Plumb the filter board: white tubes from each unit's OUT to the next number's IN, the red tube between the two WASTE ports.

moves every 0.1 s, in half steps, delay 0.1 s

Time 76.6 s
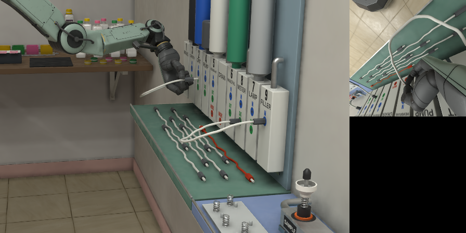C514 R513591722553504415510599511000t523539629i526560630m508553581r486550572e418554715

R510498502497496503500r500500501
Rt500505498i501495497
Rt500504499i501496498m500500499r500501499
Rm500500498
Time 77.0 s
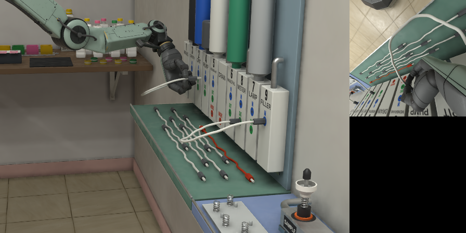C514 R514591722553504416509599511000t523540629i526560630m508553581r486550572e419553716

Rr500500498
hold
Rm500500499
R501500501
R506500500
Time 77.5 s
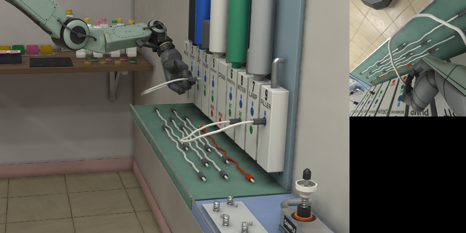C514 R514591723553504416509599511000t523540629i526560630m508553579r486550570e419552716

R510500502
R515500505500498500500
R518500505500496500500
R517500503498490504500
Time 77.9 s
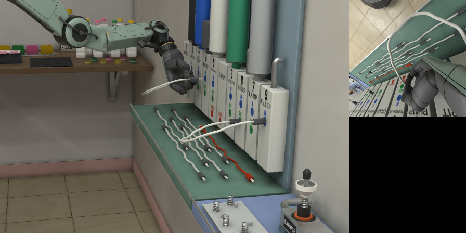C514 R517591723554504416509599511000t523540629i526560630m508553579r486550570e421550717

R515500505498484510500
R515500505498478513500
R518500505498478513500i500495497
R525500506500486508500t499505498m500501499r500501499
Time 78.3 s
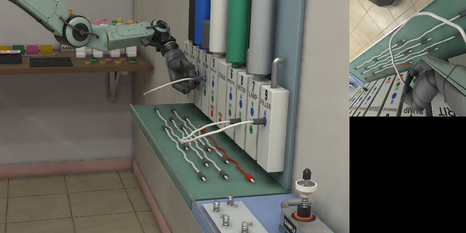C514 R520591724565508424500600510000t524539629i526559630m508553579r486550570e420552715

R529500508t499506497i501494496m500501498r500501498
R528500506t498507497m500501498r500501498
R525500506t498508498i501494497m500500498
Rt497508498i501493497
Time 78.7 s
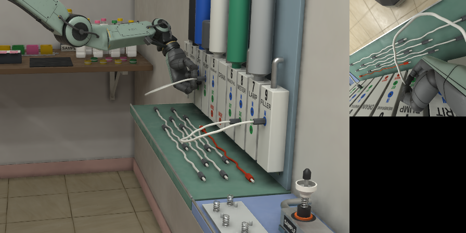C514 R522592725566508426498600510000t526539628i526559629m508554577r486551568e422550715

R525498506r500500499
R525498506500500500500
hold
hold
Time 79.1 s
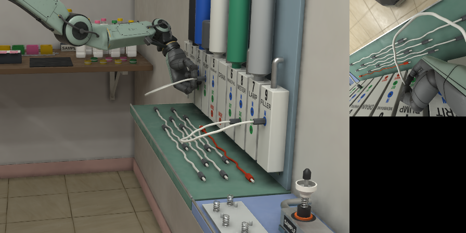C514 R522592725566508425498600510000t526539628i526558629m508554576r486551567e422549716

R511498500i501495497r500500501
R501498499t497505499i500502500m500499505r500499504
R499498499t497500500i498512501m500499510r500497508
Rt496498500i497516501m500501509r500499507
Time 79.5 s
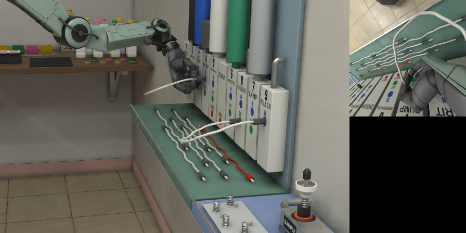C514 R522591725567508426498599510000t526540628i526563629m508553581r486550572e420552715

Rt496497501i497513501m500500508r500499507
Rt496497501r500499505
Ri499501500
R503500500t497497501
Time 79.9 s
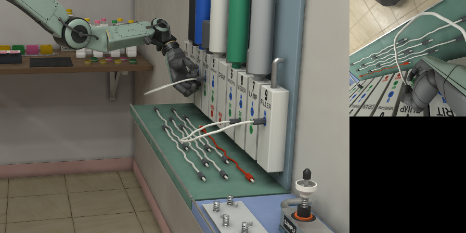C514 R521591725566509426498600510006t524538628i524576630m508553589r486548579e420552715

R500498506t496493501i499503500
R497498511t496489501i499507500
R489494524506506500500t497487502i499507500
R479492533517516500500t500495500
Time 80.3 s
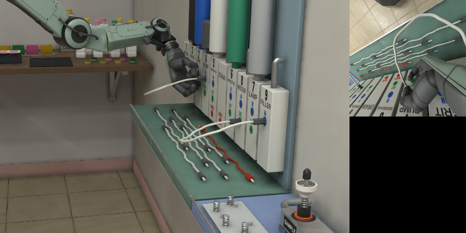C514 R520591727565510425498599511020t520528629i523581630m508553589r486548579e420551716

R465484530530522499500t502501499i500502500
R454476519538526500500
R453470503542526498500
R456468492543526496500t501501500
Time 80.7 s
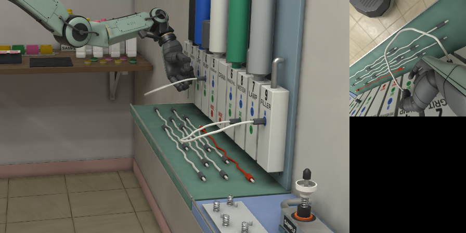C514 R511587732552530420503593537020t522529628i523583631m508553589r486548579e419553715

R462470481541526494500
R471472472543528496500
R477474464543530496500
R483478458543532496500
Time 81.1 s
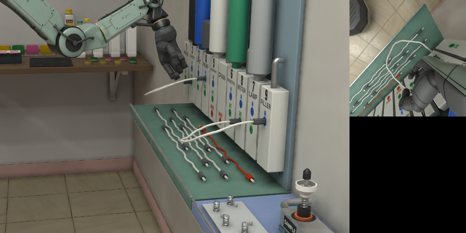C514 R504582728540551424515578561020t522529629i523583631m508553589r486548579e416560706

R486482453544532497500
R489488447542532498500
R489496445541534500500
R487504443541534503500
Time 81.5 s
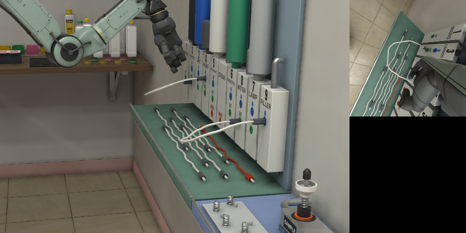C514 R500580717522576440536551578020t522529629i523583631m508553589r486548579e416565695

R486512444539534507500
R487522449538534508500
R490534454538534511500
R491544464539534512500
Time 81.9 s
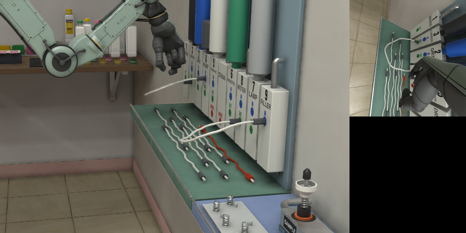C514 R496586707504592462554530579020t522529629i523583631m508553589r486548579e413570682

R492552477538534514500
R493560487538534514500
R496566498538532514500
R496572507538532514500
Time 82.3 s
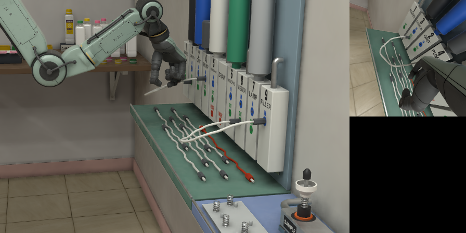C514 R494597704489599488569516571020t522529629i523583631m508553589r486548579e407575674

R497572514538532514500
R497572520538534514500
R498568521538534511500
R498562518538534508500
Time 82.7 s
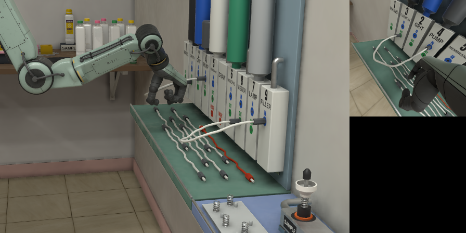C514 R493614710479595524585506552020t522529629i523583631m508553589r486548579e398579670

R498550513532528505500
R497532506520518501500
R499516501507508499500
R500506500501502499500
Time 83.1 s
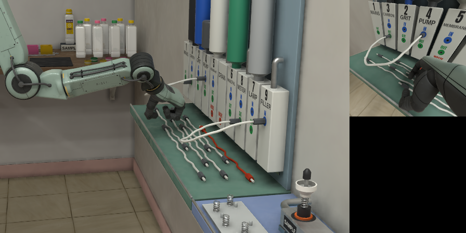C514 R493621713481589543592500539020t522529629i523583631m508553589r486548579e392582668

hold
hold
hold
R499506501
R500514503
